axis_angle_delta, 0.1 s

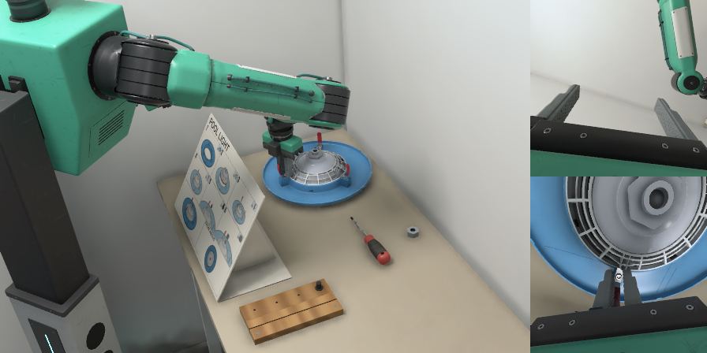R 557 -249 48, 0 -1 -100, -24 -97 1, 13. L 412 -59 407, 57 -78 27, 14 -23 -96, 110. Base. Camera -864 -1083 1202, 69 44 -58, 47 -88 -10

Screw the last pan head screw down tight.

right position: 0.1 0.0 0.0; rotation: 0.66 0.62 -0.43 0.1
left position: 0.0 0.0 0.0
base: 0.0 0.0 0.0
